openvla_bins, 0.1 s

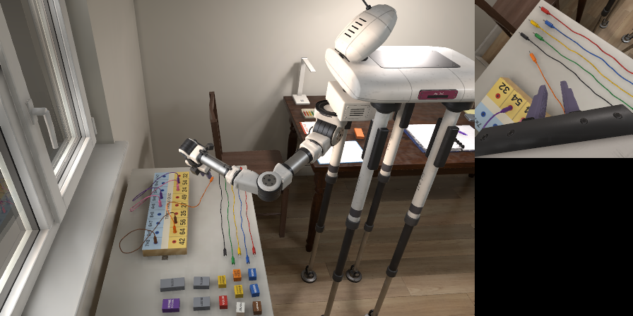R -141 76 1674, 24 51 83, 83 34 -45, 26. Base. Camera 1907, 2 -83 -56

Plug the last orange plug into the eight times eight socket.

130 125 151 144 123 114 59 128 128 128
